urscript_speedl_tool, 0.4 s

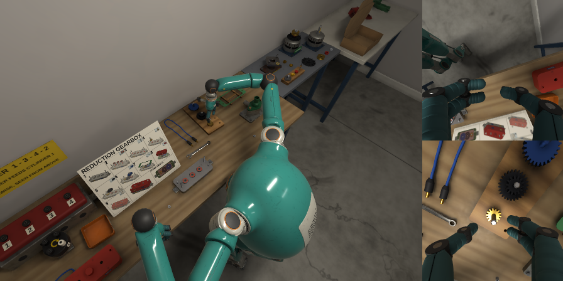R 18 1097 973, -2 100 -1, 27 1 96, 50, tips 0 -34 146, 12 33 146, -12 33 147. L -190 997 244, 1 100 0, -93 1 -36, 22, tips 0 20 129, 12 -19 130, -12 -19 130. Base. Camera 1195, 2 81 59, 100 -2 0

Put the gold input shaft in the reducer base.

speedl(in_tool([-0.005, 0.004, 0.067, 0.00, 0.00, -0.10]), a=5) # right
rq_move(154) # right
set_thumb([0.000, 0.000, 0.000]) # right
set_index([0.000, 0.000, 0.000]) # right
set_middle([0.000, 0.000, 0.000]) # right
speedl(in_tool([0.000, 0.000, 0.000, 0.00, 0.00, 0.00]), a=5) # left
rq_move(210) # left
set_thumb([0.000, 0.000, 0.000]) # left
set_index([0.000, 0.000, 0.000]) # left
set_middle([0.000, 0.000, 0.000]) # left
set_base([0.000, 0.000, 0.000])
